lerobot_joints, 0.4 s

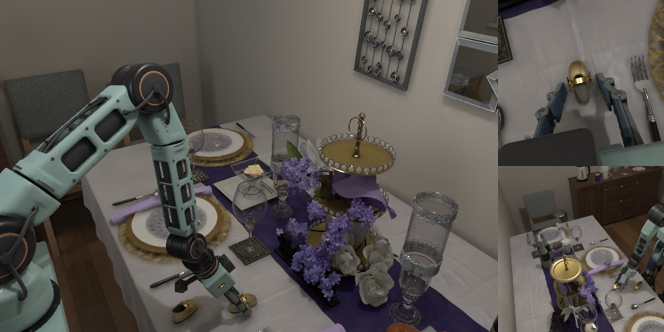R joints -23 60 -15 126 -10 -31 28, 492 49 28, 46 1 -89, 0 -100 -1, 57. Torso joints 450. Camera 134 -617 875, 44 75 -50, 86 -51 0
{"j1.pos": -23.5, "j2.pos": 59.6, "j3.pos": -15.3, "j4.pos": 125.6, "j5.pos": -9.9, "j6.pos": -31.2, "j7.pos": 28.4, "grip.pos": 41, "t1.pos": 450.0}

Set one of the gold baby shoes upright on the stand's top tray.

{"j1.pos": -23.4, "j2.pos": 59.7, "j3.pos": -15.3, "j4.pos": 125.6, "j5.pos": -9.9, "j6.pos": -31.3, "j7.pos": 28.3, "grip.pos": 19, "t1.pos": 450.1}
